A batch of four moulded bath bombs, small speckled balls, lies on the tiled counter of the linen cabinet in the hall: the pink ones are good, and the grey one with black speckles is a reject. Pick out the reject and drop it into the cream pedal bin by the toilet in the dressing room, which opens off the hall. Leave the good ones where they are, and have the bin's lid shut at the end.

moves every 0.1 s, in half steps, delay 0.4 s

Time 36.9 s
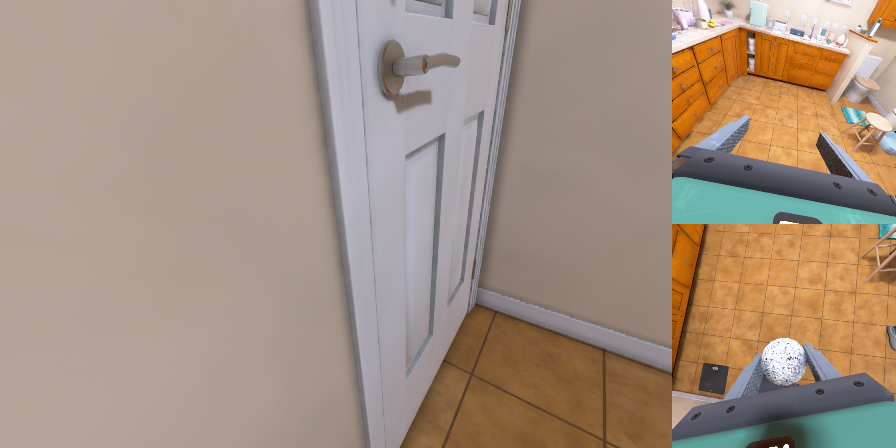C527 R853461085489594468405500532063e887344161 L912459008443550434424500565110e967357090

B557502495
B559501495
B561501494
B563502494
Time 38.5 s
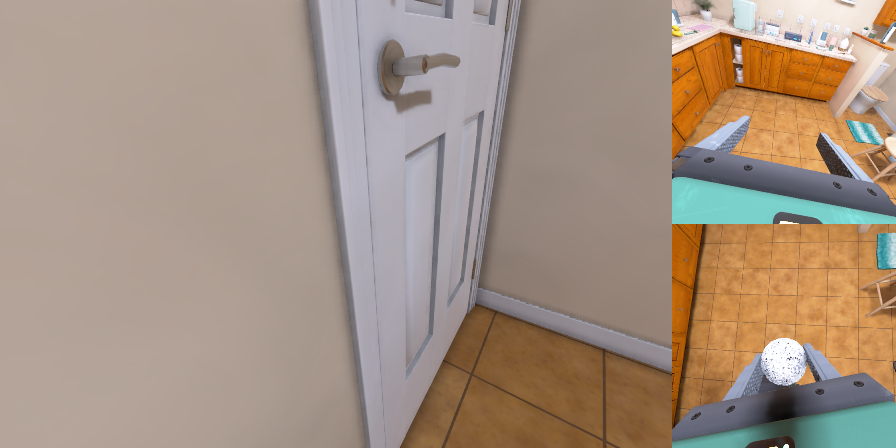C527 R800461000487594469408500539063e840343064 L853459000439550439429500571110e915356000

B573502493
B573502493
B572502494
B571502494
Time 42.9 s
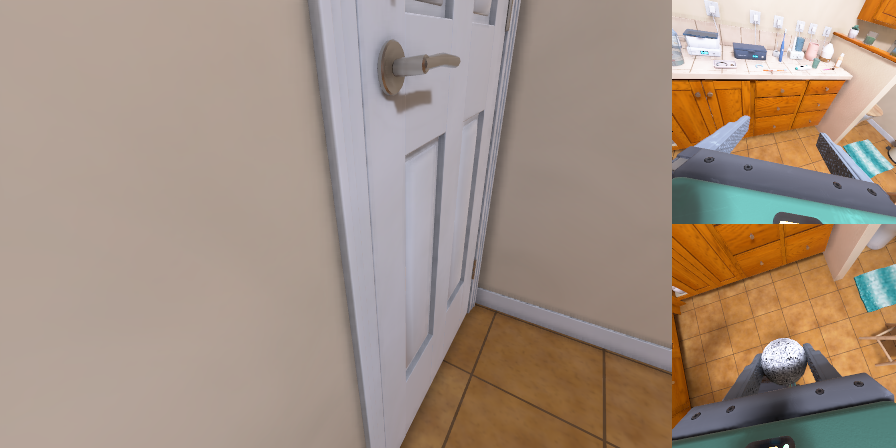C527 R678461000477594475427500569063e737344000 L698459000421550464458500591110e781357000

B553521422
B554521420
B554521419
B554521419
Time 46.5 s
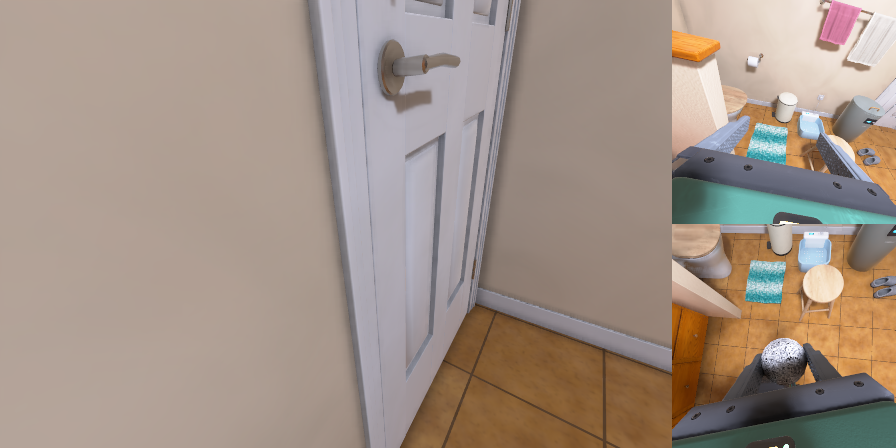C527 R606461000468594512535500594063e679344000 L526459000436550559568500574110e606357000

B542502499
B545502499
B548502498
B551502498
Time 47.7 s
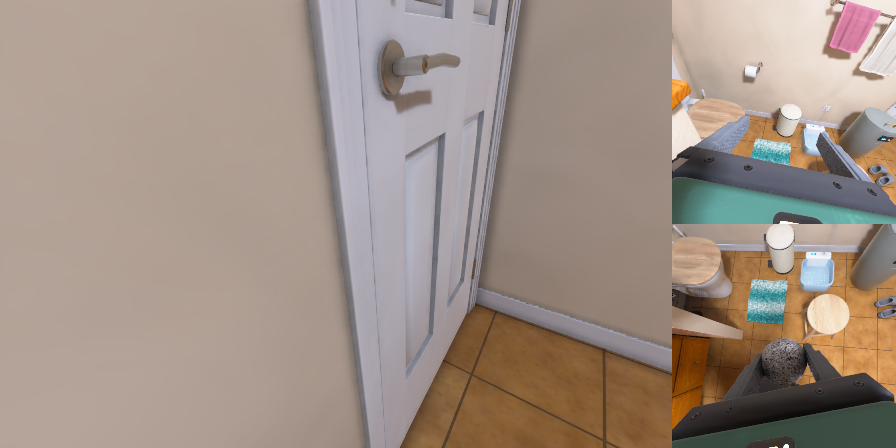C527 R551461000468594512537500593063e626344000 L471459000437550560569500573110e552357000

B570503498
B571504498
B572504498
B573503497
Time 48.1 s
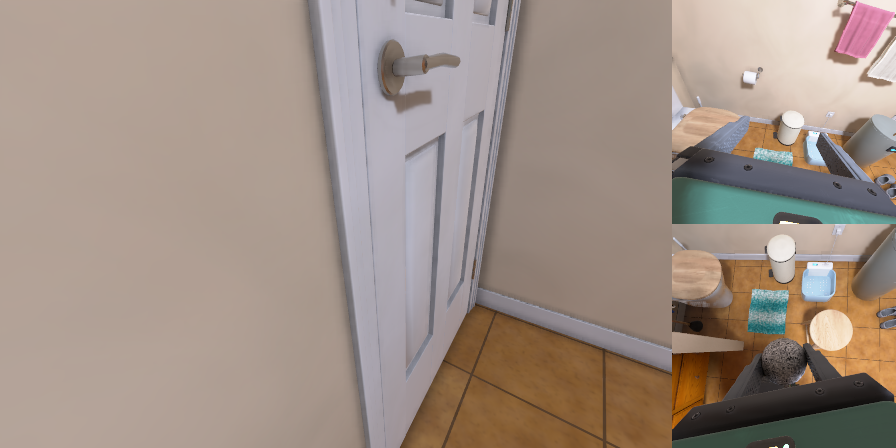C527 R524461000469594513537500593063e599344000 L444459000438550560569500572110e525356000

B573503497
B573504498
B573504498
B572503498
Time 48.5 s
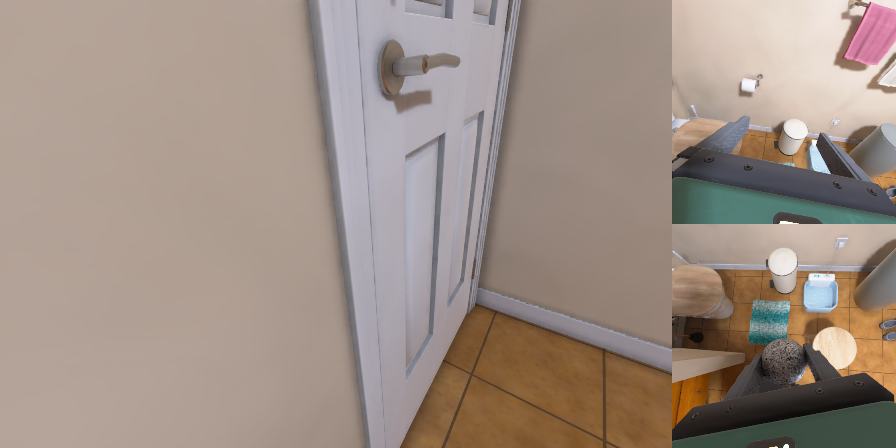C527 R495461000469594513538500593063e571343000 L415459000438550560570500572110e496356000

B571503498
B571503497
B570503497
B568503498
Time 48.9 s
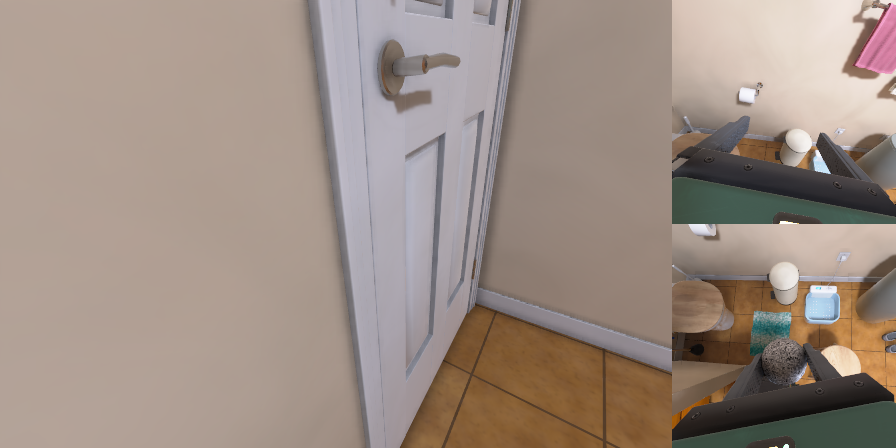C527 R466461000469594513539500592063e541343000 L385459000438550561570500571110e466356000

B566503498
B564503498
B562503498
B560503498
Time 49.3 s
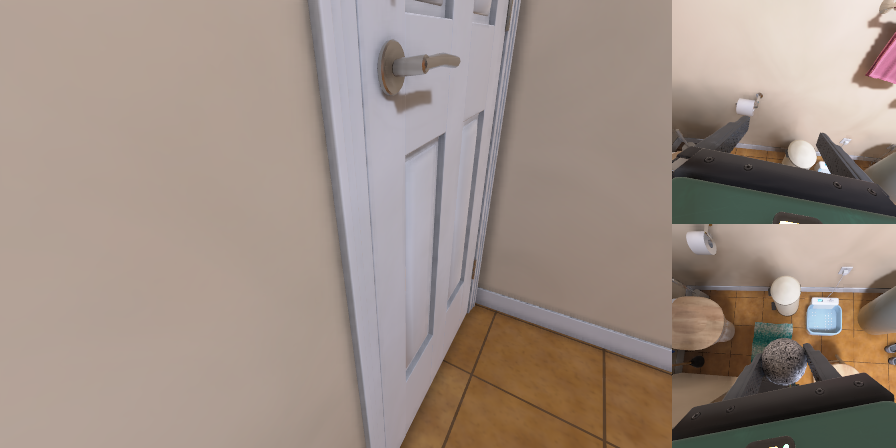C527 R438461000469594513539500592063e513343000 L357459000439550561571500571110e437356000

B557503498
B554503498
B551503499
B549502499
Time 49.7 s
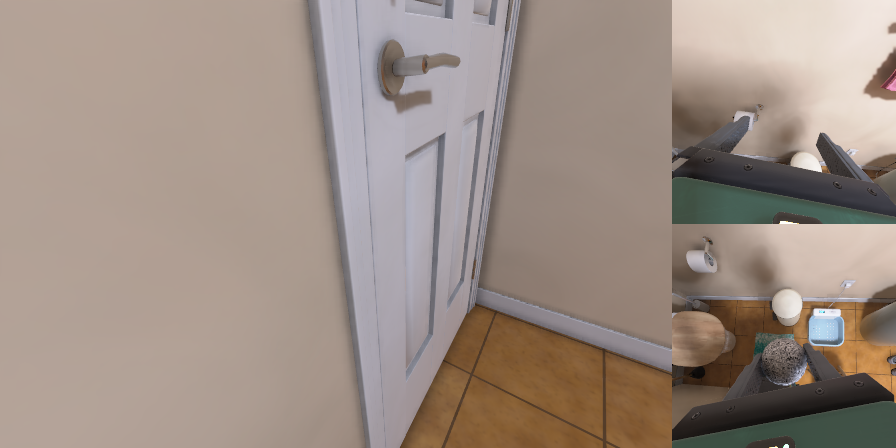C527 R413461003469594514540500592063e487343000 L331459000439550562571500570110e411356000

B546502498
B542502498
B538502499
B534502499
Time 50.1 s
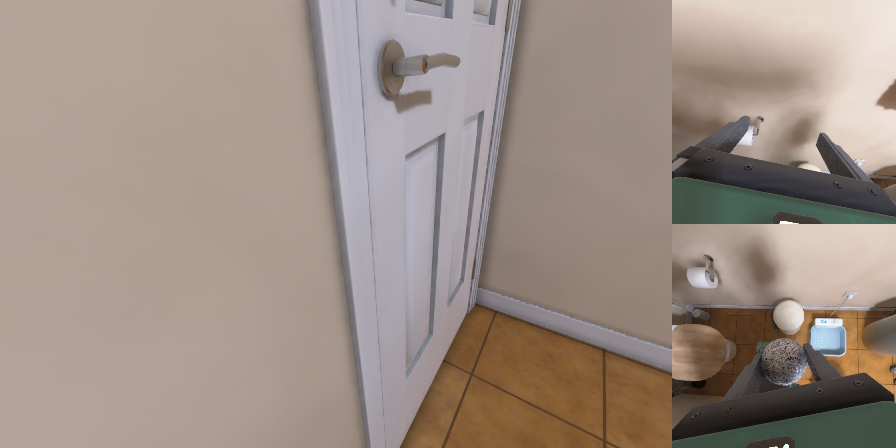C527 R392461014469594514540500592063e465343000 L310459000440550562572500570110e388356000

B530502499
B527501499
B523501499
B519501500
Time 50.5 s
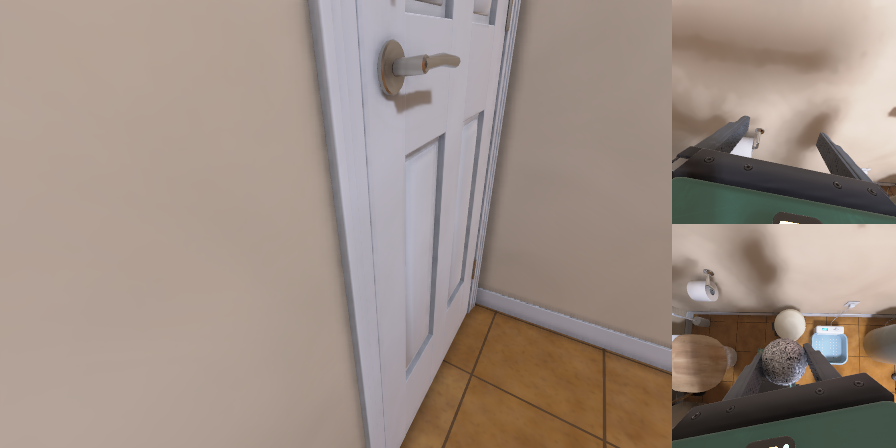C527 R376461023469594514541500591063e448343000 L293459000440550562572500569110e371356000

B515500500
B510500500
B506500500
hold
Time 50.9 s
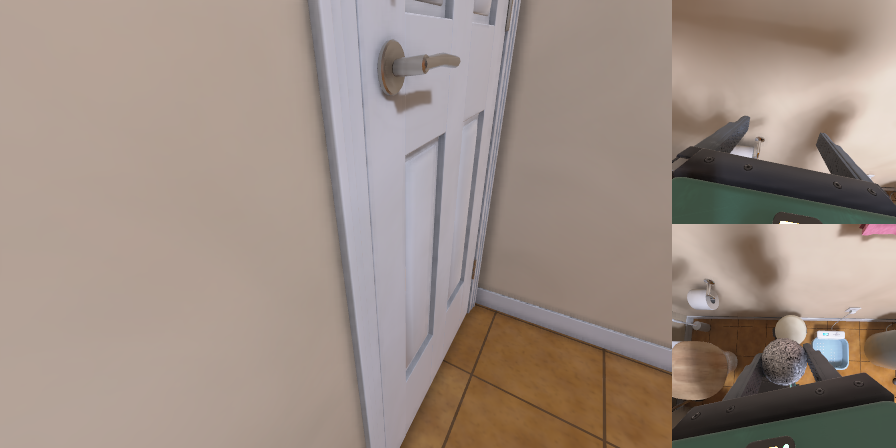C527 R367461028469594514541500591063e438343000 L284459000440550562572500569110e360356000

hold
hold
R502498499 L502498499
R502504499e497508499 L500506500e498510501
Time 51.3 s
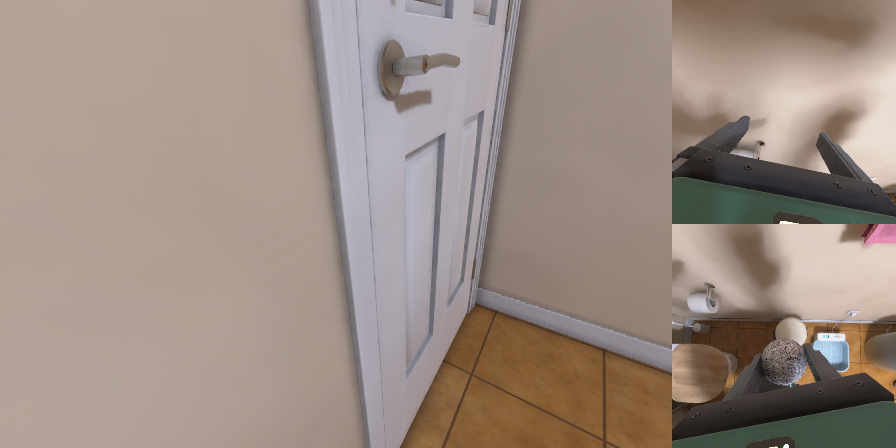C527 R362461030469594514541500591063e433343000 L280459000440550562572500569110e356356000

R502512499e500518500 L500514500e498518501
R502520499e500526500 L502522499e500526500
R502528499e498532501 L504526499e500532500
R502536499e497538499 L504534499e498538501
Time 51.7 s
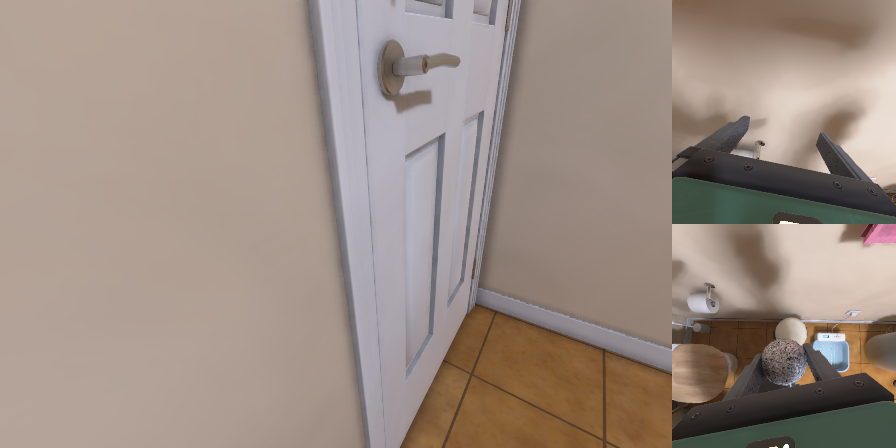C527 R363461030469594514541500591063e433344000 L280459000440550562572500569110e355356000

R502542499e494542500 L502542499e496544501
R502548499e489544500 L502550499e491548504
R502546499e491542499 L502546499e493546503
R502538499e497540499 L502538499e498542501
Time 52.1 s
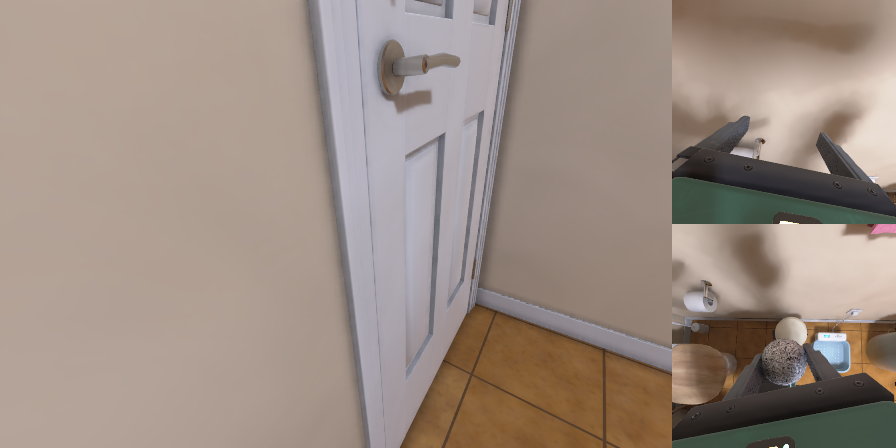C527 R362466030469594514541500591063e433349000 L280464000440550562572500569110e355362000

R504534499e502540499 L502534499e500540500
R504534499e500540500 L504536499e500542500
R502538499e497542499 L504538499e498542501
R502536499e500542500 L502536499e500542500
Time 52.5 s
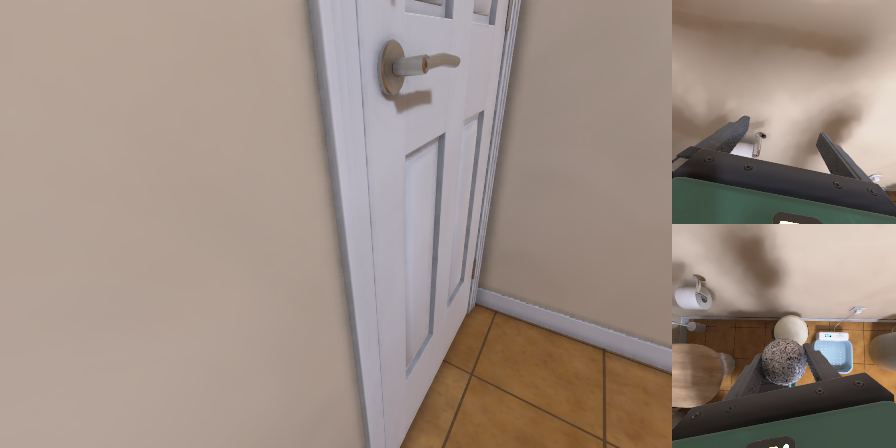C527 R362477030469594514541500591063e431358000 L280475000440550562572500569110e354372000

R502536499e500542500 L502538499e500542500
R502538499e497542499 L502540499e499544503
R502538499e497542499 L502538499e498544501
R502536499e500542500 L502536499e500540500
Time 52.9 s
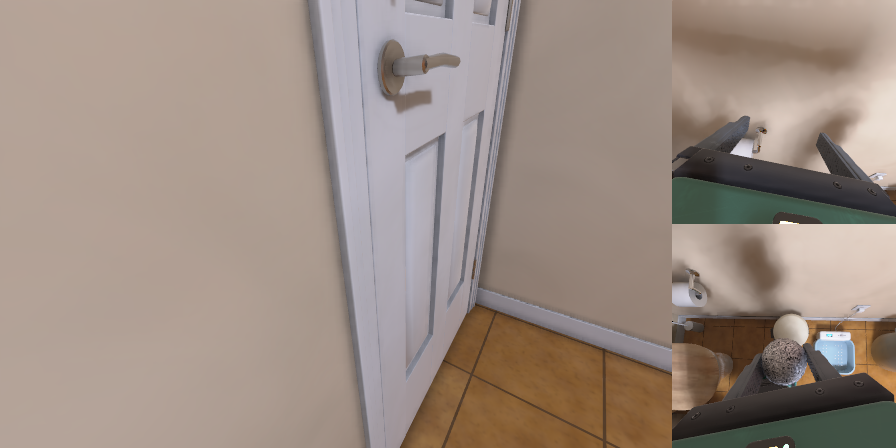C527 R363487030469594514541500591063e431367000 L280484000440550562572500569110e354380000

R502538499e498542501 L502538499e498542501
R502538499e498542501 L503538501e498542501
R502536499e500542500 L502536499e500542500
R502536499e500542500 L502538499e500542500
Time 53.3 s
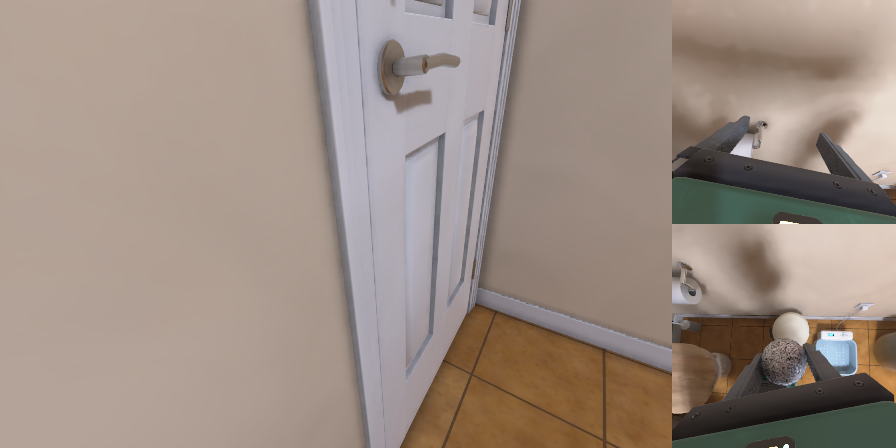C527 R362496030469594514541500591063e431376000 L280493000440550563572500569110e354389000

R504540499e497542499 L502540499e498544501
R504538499e498542501 L502538499e498542501
R502534499e500540500 L502536499e500540500
R502536499e498540501 L502536499e500540500
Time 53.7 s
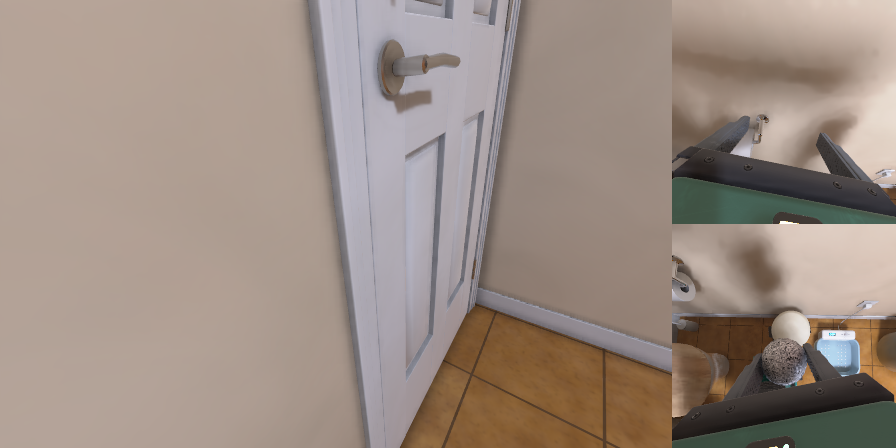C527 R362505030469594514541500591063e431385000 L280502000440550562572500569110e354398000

R502538499e496542500 L502538499e498542501
R503538501e497542499 L502538499e498542501
R502536499e500542500 L502536499e500542500
R502538499e500542500 L502538499e500542500
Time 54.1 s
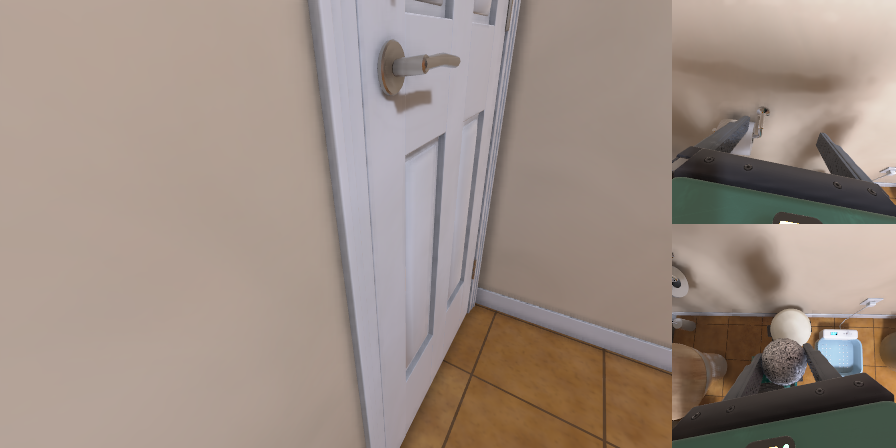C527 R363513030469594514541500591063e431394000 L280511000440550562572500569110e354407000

R502538499e500542500 L502538499e500542500
R502538499e498542501 L502538499e498542501
R502536499e498540501 L502538499e498542501
R502536499e498540501 L502538499e498542501
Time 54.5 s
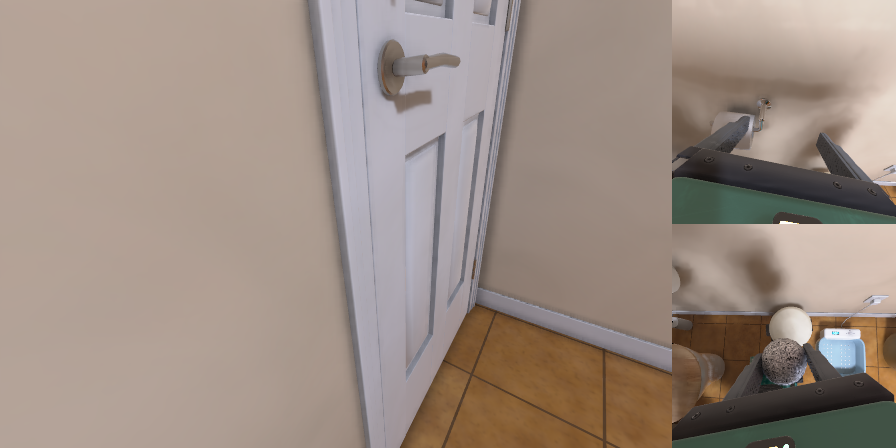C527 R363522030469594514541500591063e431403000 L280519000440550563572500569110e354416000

R502534499e500540500 L502534499e500540500
R502530499e504540500 L502530499e504536499
R502524499e511538500 L502524499e509534496
R502516499e506528500 L502516499e506524498
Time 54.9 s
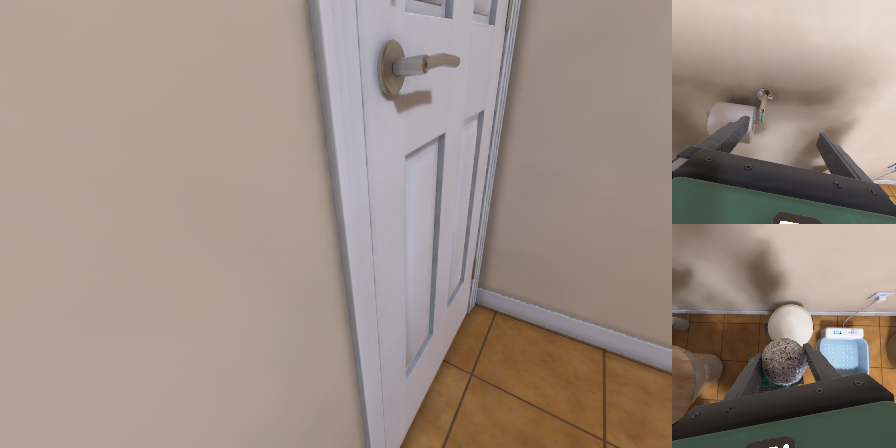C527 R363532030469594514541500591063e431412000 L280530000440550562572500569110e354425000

Re500512500 L502506499e502512499
hold
hold
R504500499
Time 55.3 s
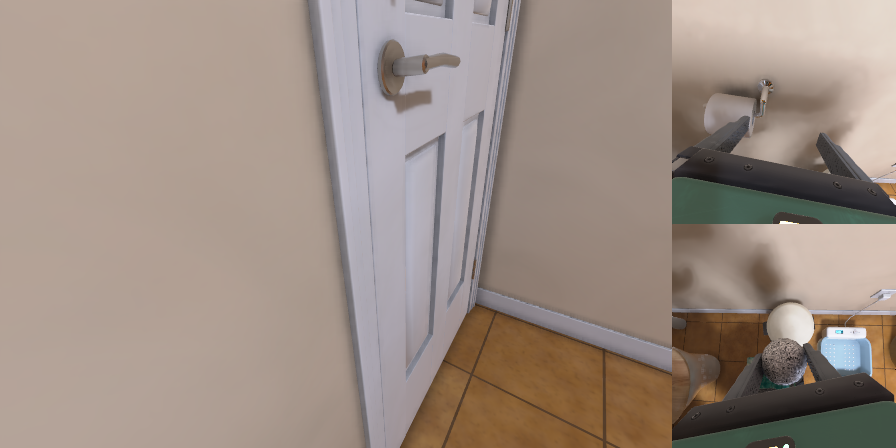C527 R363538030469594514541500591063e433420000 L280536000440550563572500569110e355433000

R504502499 L503502501
R502508499e498512501 L503508501e498512501
R502516499e500522500 L502516499e499520498
R502524499e500530500 L501524497e501528497
R501530497e500534500 L502530499e500534500
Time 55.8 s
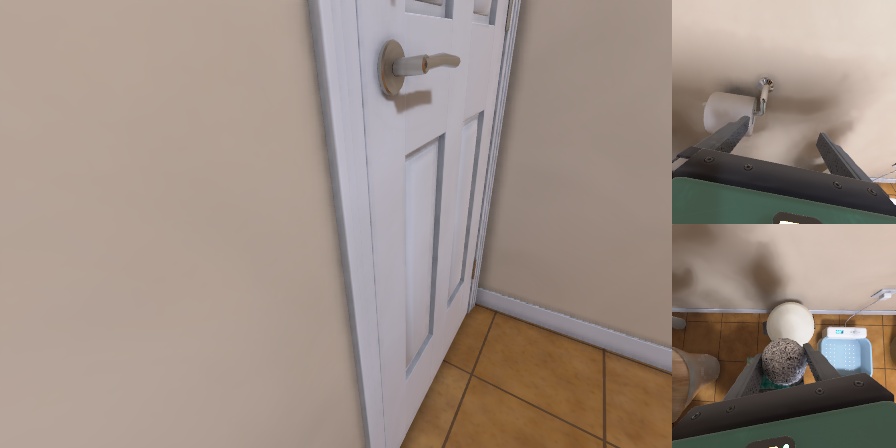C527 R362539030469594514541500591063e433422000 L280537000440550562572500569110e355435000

R502536499e498540501 L502538499e498540501
R500544500e493542498 L502544499e495546504
R500550500e487544499 L502550499e491550505
R502544499e493544498 L502546499e494546502
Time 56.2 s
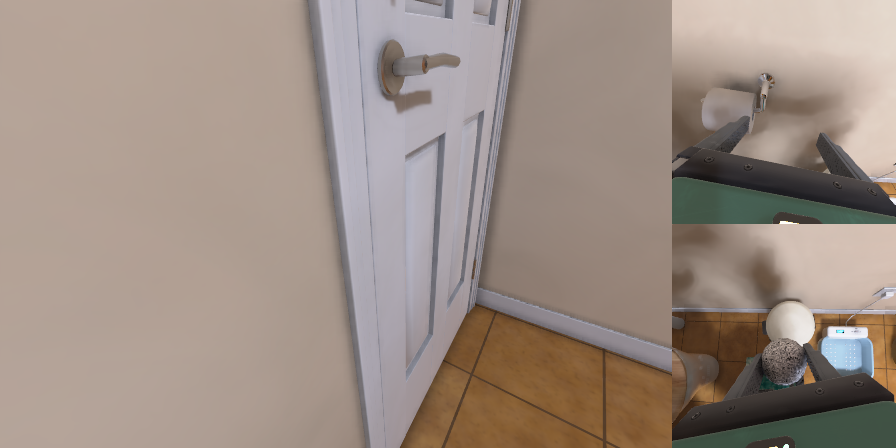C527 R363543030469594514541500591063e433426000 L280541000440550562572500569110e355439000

R502540499e498542501 L500540500e498544501
R502538499e498542501 L502536499e500542500
R503538501e498542501 L502538499e498542501
R502536499e500540500 L502536499e500542500
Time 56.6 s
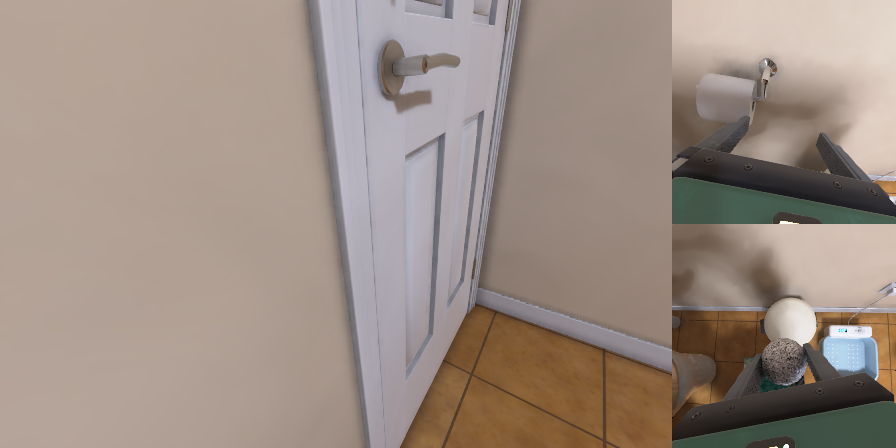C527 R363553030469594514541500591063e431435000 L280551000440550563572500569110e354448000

R502536499e500540500 L502538499e498542501
R502536499e500540500 L502536499e500542500
R502538499e497542499 L500538500e498542501
R502536499e497542499 L500538500e498542501
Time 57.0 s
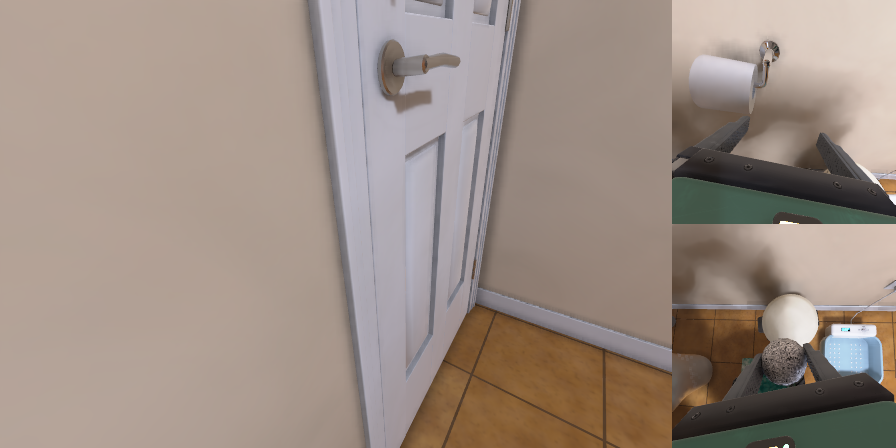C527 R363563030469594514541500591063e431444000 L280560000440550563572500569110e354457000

R500536500e500540500 L502538499e500542500
R500538500e498542501 L502538499e500542500
R502538499e500542500 L502538499e500542500
R502540499e498542501 L502540499e498544501
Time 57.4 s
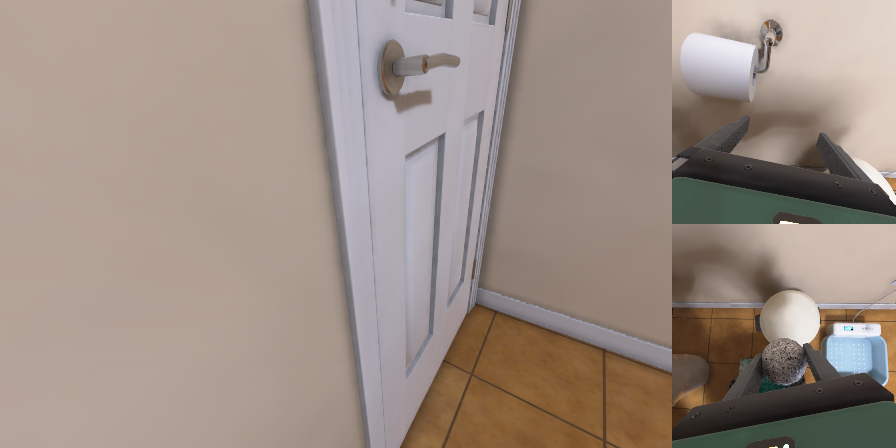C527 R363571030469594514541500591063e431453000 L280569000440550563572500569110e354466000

R502538499e500542500 L502538499e500542500
R502538499e500542500 L502538499e498542501
R502536499e500540500 L502536499e500542500
R502538499e497542499 L500538500e498542501
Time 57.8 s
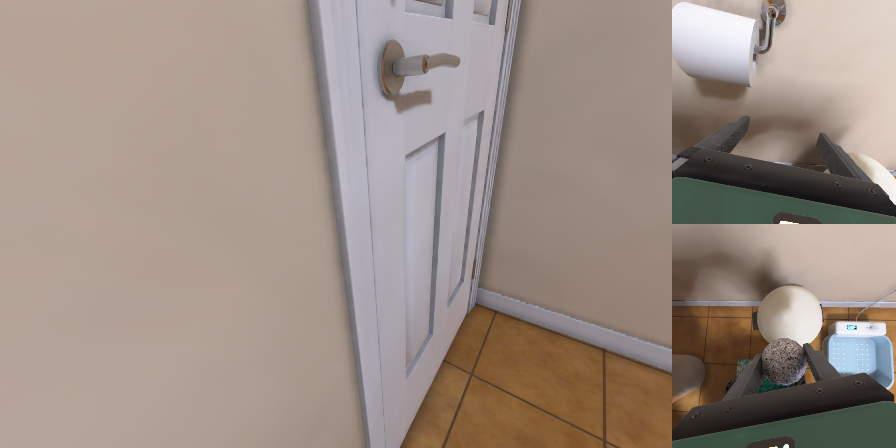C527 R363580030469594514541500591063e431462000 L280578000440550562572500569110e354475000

R500536500e500542500 L500536500e500542500
R500536500e502542499 L502536499e500542500
R502538499e500542500 L502540499e498542501
R502538499e500542500 L502540499e498542501
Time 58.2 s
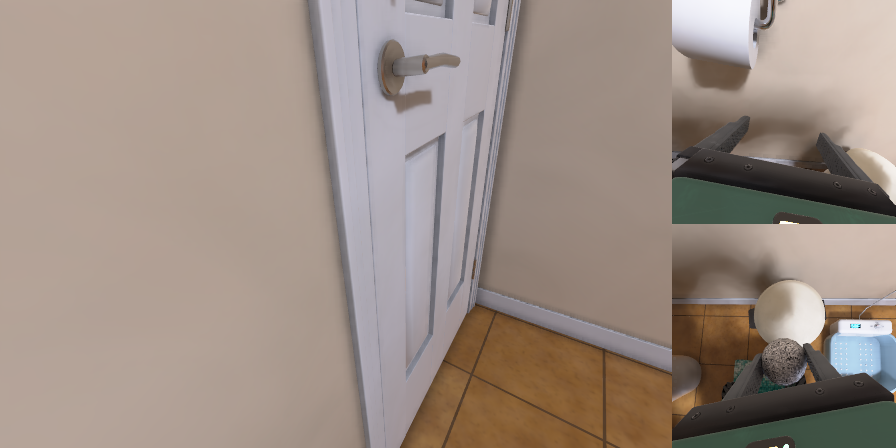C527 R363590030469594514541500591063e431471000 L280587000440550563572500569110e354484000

R502538499e500542500 L500538500e500542500
R502538499e497542499 L503538501e498542501
R502538499e498540501 L502538499e498542501
R500536500e500540500 L500536500e500540500
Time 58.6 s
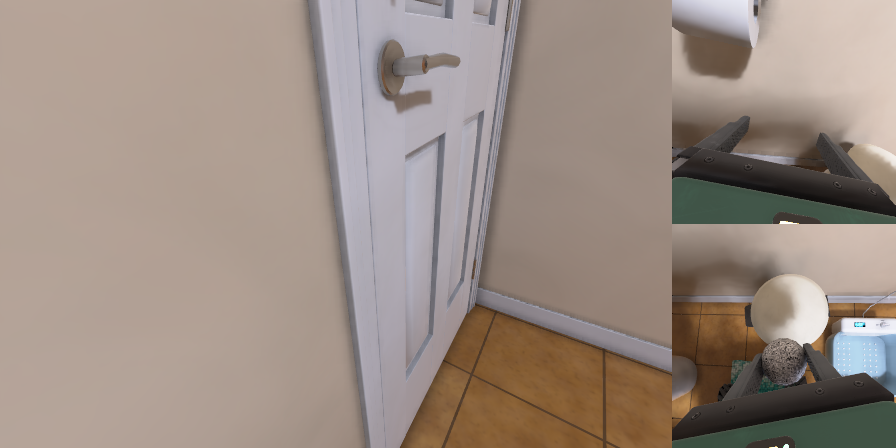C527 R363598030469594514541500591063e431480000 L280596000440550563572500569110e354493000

R500534500e500542500 L500536500e500540500
R502532499e503540501 L502534499e502540499
R502528499e507538502 L502528499e506536498
R502520499e509532501 L502520499e507528497
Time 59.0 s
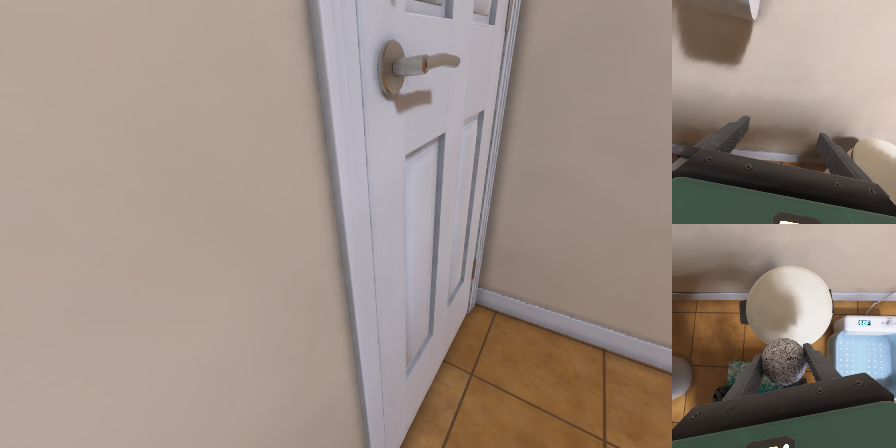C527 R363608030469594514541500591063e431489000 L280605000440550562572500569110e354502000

R500512500e503520501 L502512499e504518499
Re498508501 Le500508500
R502500499 L500498500
hold
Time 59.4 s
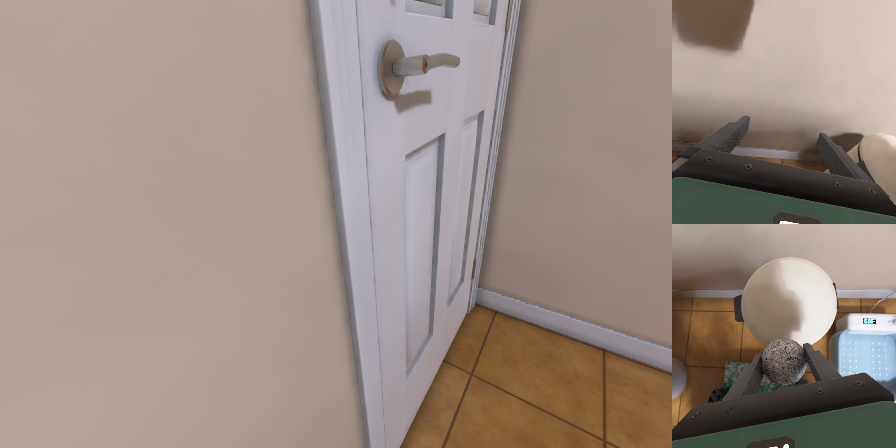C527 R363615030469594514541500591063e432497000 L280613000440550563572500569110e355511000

hold
hold
L522516513492504495460
L543536529484506487460
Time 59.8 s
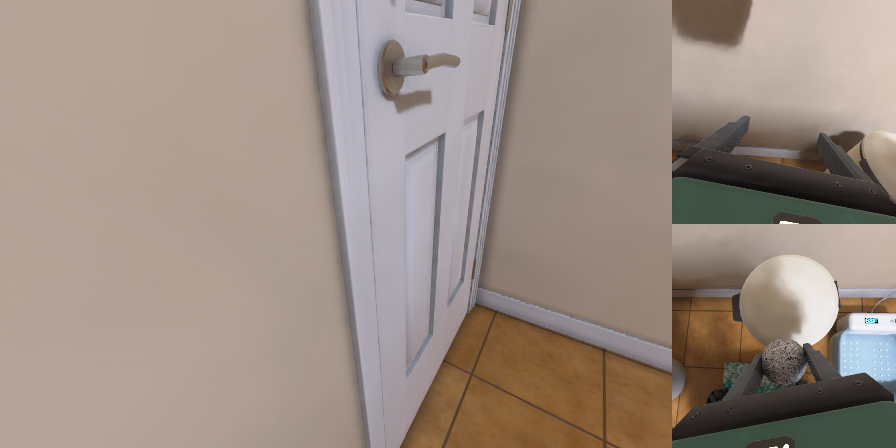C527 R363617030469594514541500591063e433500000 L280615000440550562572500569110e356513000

L557550538478508481460
R498496501501500502500 L565560542473510478460
R485494506504500509500 L565566542470512477460e511512552
R471490513508502516500 L562568541472512476460e507518559
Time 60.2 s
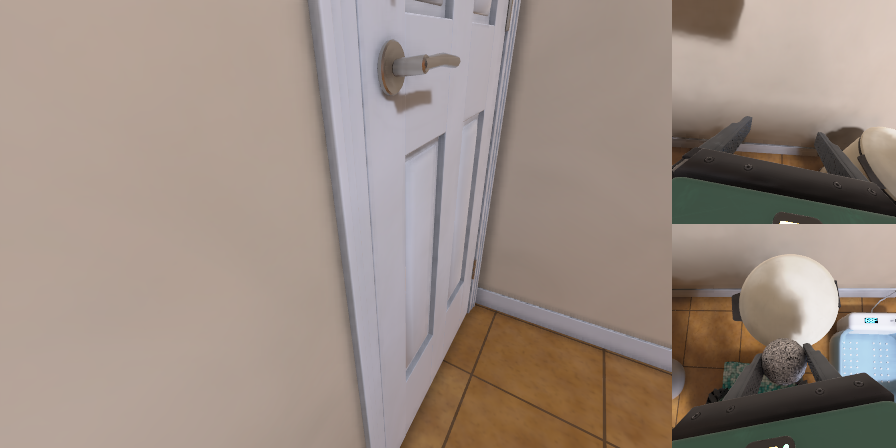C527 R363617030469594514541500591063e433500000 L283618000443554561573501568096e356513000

R459488517511502524500 L556572537472510476460e494528551
R453486518513502529500 L551572532473510480469
R463488516511502524500 L535556525482508487500
R476490511508502516500e501500525 L522538518491506493500
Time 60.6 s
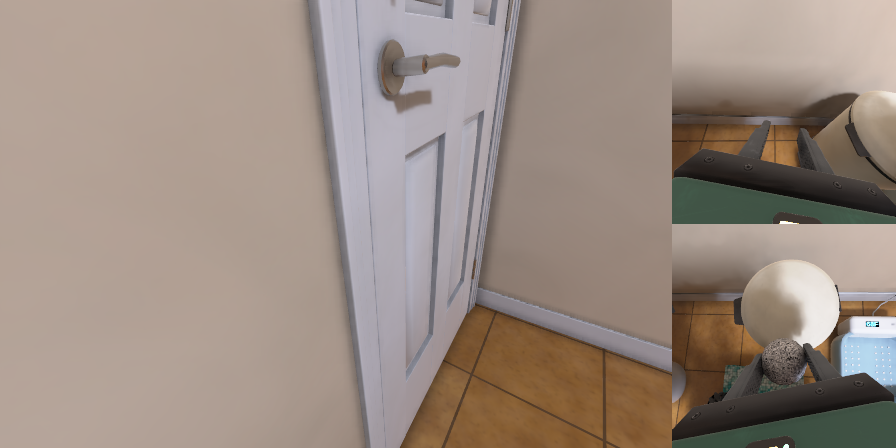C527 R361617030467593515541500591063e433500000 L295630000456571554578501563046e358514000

R484492508507502512500e505500530 L518532515497506497500
R486494509506502511500e504502533 L516530513499506498500
R481490507504500511500e507502536 L516530513499508498500
R474482505506502517500e508504540 L518548521499512498500
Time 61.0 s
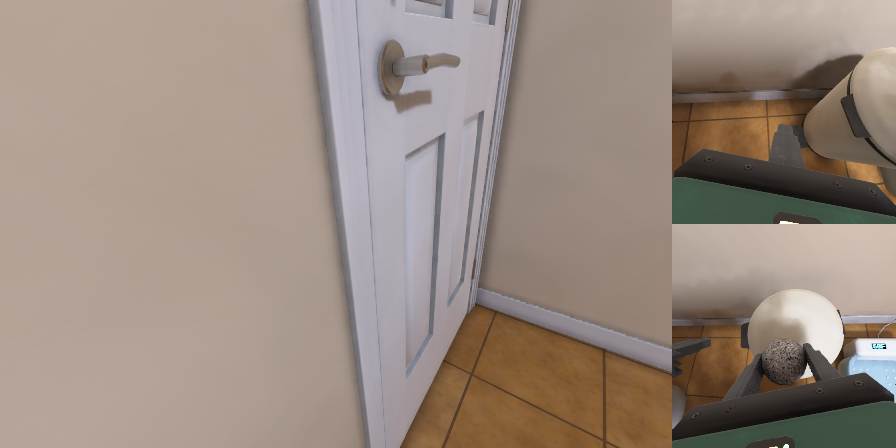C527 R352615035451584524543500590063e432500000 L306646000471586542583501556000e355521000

R467476502512504526500 L524574530504516500500
R465476492512506526500 L523592534508518504500
R472476483507512519500 L519598533508520505500
R486478473505520507500 L514600531508520505500
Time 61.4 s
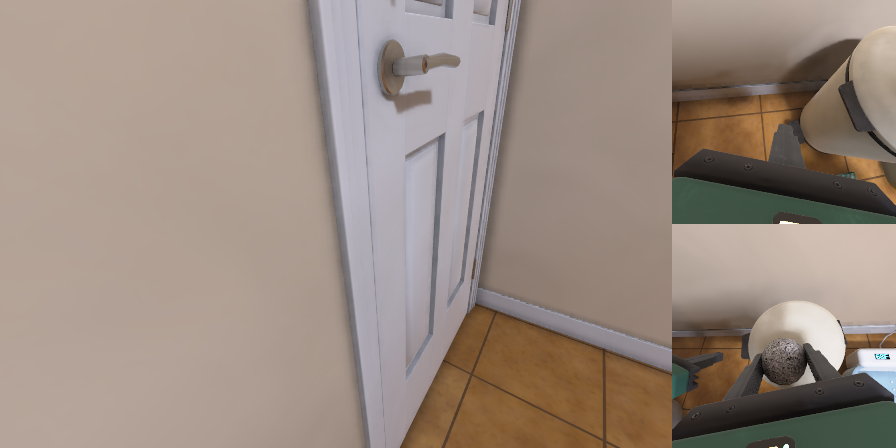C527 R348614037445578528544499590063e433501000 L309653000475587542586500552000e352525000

R497478465501526497500 L511600528510520503500e471604532
R508478452499530492500 L507600525510520503500e471606519
R514478439496532491500 L505596524508518505500e477606513
R519480435496532489500 L506584521508516504500e486598509
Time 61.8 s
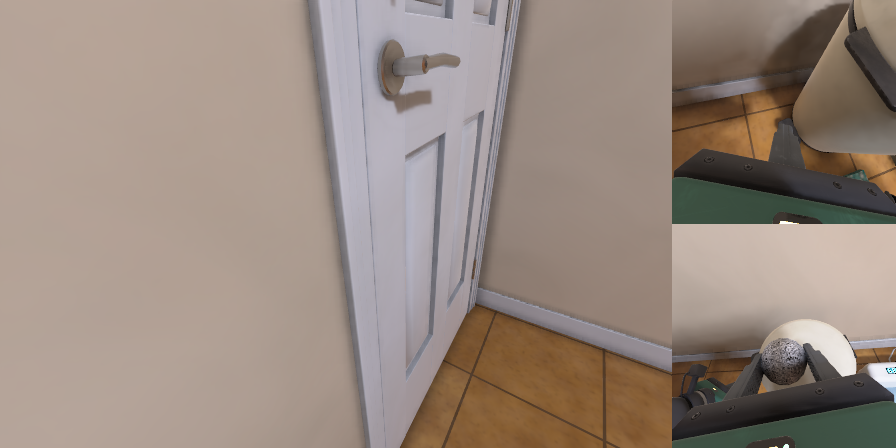C527 R342610035436567538551500586063e432502003 L314674007480585549592499539000e350541000

R517478438496530489500 L504566518505512502500e490578502
R516480445496526491500 L502540510503508503500
R513484455497520493500 L499514503
R508490471499512496500
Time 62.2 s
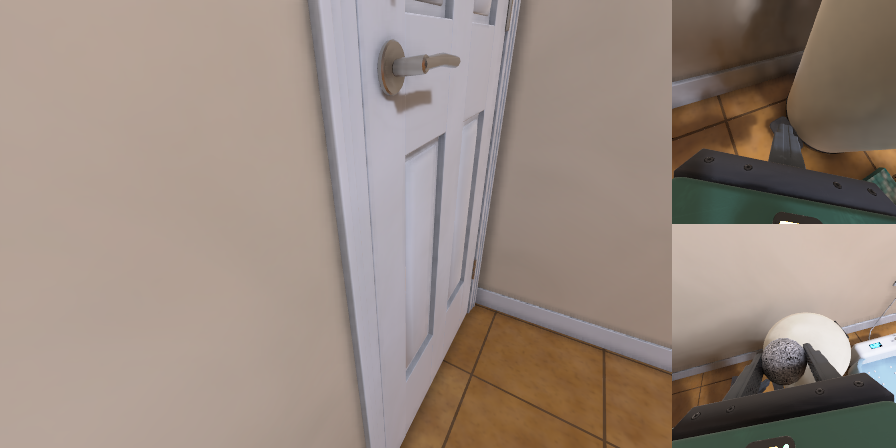C527 R344606025450570551569498572063e431501000 L315696013486581556597500525000e344563000

R502494489499506498500
hold
hold
hold
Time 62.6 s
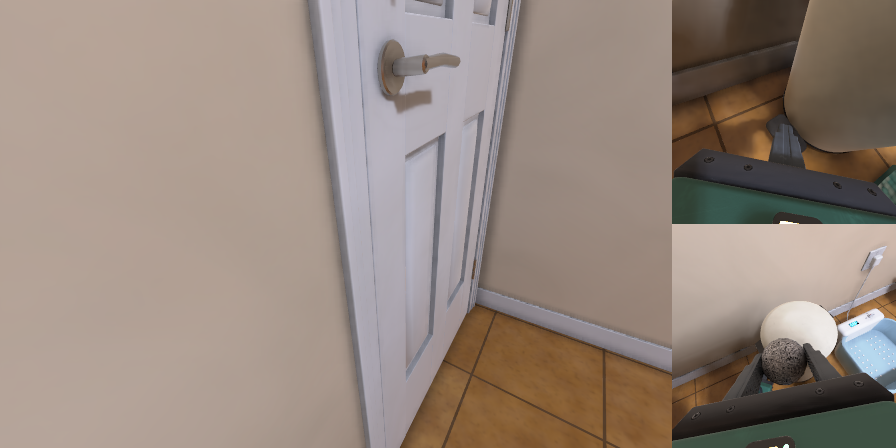C527 R347603014464574556580494559063e428501000 L316704015488580558598500520000e343575000

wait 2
L496498501
R499498498
hold
R500496500
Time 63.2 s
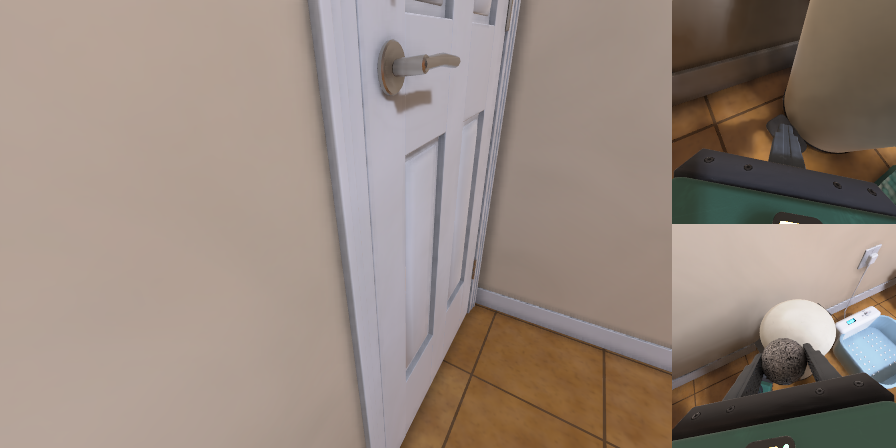C527 R347602013465575557581494558063e427501000 L316704015488580559598500521000e343575000

hold
L501502502
L503524507
L505544513
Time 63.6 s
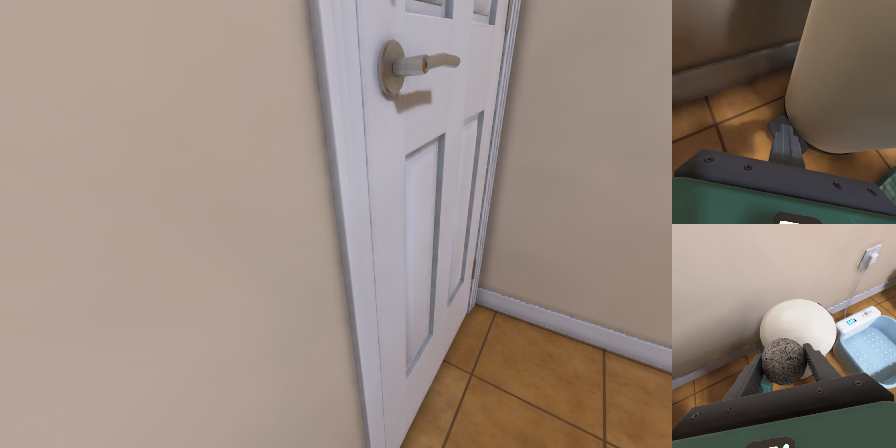C527 R347603013465574557581494558063e427501000 L315704015488580559598500521000e343575000

L505550513
L504546509
L501536504
L500528500
L500520500
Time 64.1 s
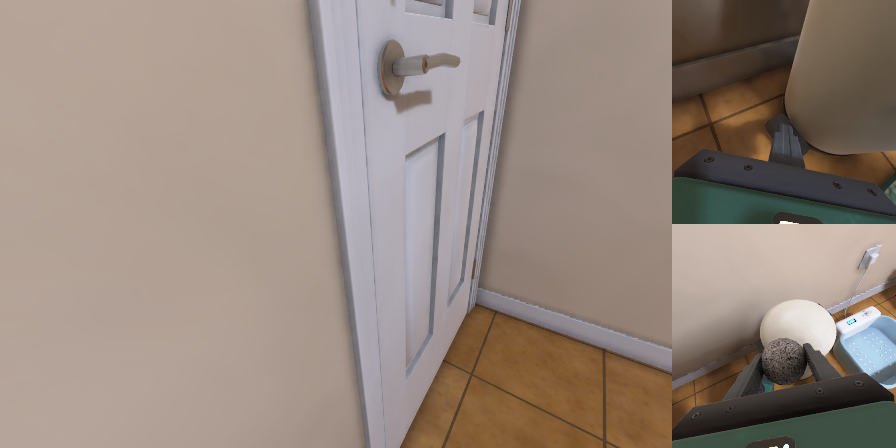C527 R347602013465574557581494558063e427501000 L316708016488580558598500521000e343581000

L501524497
L501532497
L501532497
L502524499
